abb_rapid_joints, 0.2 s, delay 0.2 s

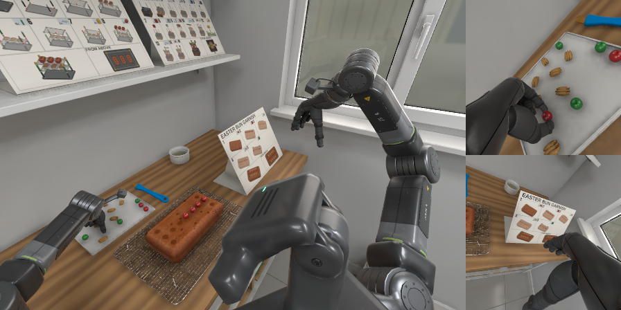R joints 131 51 -63 95 -90 115 -136, 422 -277 389, 0 0 -100, 100 0 0, 96, tips 15 -12 123, 21 106 124, 4 106 125, -13 107 122, -28 104 102. L joints 102 51 -99 75 65 -61 53, 655 385 23, 0 0 -100, -94 -35 0, 8, tips 15 -30 124, 16 -62 125, 6 -44 73, -10 -41 66, -22 -39 59. Torso joints 209. Base. Camera -51 145 679, 79 -32 -52, -37 -93 0
T_ROB_R: MoveAbsJ [131.4,51.0,-62.7,94.9,-89.8,115.1,-136.3], vmax, fine, tool0;
T_ROB_R: g_MoveTo 96.0;
T_ROB_R: Set_thumb [14.9,-12.0,123.1];
T_ROB_R: Set_index [21.1,105.6,124.2];
T_ROB_R: Set_middle [4.0,106.3,125.3];
T_ROB_R: Set_ring [-12.5,106.7,121.6];
T_ROB_R: Set_little [-28.1,104.4,102.2];
T_ROB_L: MoveAbsJ [102.0,51.2,-98.7,75.4,65.4,-60.9,53.1], vmax, fine, tool0;
T_ROB_L: g_MoveTo 7.6;
T_ROB_L: Set_thumb [15.2,-30.3,124.3];
T_ROB_L: Set_index [15.5,-61.8,125.2];
T_ROB_L: Set_middle [6.0,-44.0,73.4];
T_ROB_L: Set_ring [-10.2,-40.6,65.6];
T_ROB_L: Set_little [-21.6,-39.1,59.5];
Set_torso [209.2];
Set_base [0.0,0.0,0.0];

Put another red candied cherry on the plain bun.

T_ROB_L: MoveAbsJ [102.8,51.2,-98.2,75.4,66.0,-61.9,52.4], vmax, fine, tool0;
T_ROB_L: g_MoveTo 0.0;
T_ROB_L: Set_thumb [16.2,-40.3,121.2];
T_ROB_L: Set_index [17.7,-50.3,122.1];
T_ROB_L: Set_middle [6.0,-44.1,68.2];
T_ROB_L: Set_ring [-10.2,-40.6,61.4];
T_ROB_L: Set_little [-20.3,-39.7,55.3];
Set_base [0.1,-0.2,0.0];
